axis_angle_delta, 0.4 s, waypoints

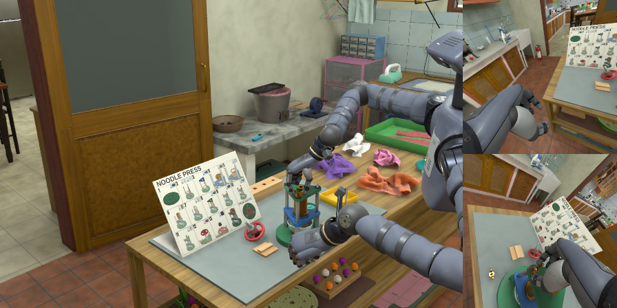R 512 -99 228, 0 0 -100, 99 16 0, 9, tips 15 29 124, 16 63 125, 6 43 75, -10 40 66, -21 39 59. L 441 300 234, 7 -42 -91, -99 -17 0, 15, tips 15 -26 124, 15 -68 125, 7 -43 74, -10 -40 66, -22 -39 59. Base. Camera 317 1412 978, 25 -89 -37, -97 -26 -3

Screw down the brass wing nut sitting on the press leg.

right position: 0.1 0.1 0.0; rotation: 0.00 0.00 -1.00 53.7; gripper: 0.0; thumb: 0.1 1.0 -0.2; index: 0.1 -1.1 -0.3; middle: 0.0 0.0 -0.5; ring: 0.0 0.0 -0.5; little: 0.0 0.0 -0.3
left position: 0.0 0.0 0.0; gripper: 1.5; thumb: 0.0 0.0 0.0; index: 0.0 0.0 0.0; middle: 0.0 0.0 0.0; ring: 0.0 0.0 0.0; little: 0.0 0.0 0.0
base: 0.0 0.0 0.0
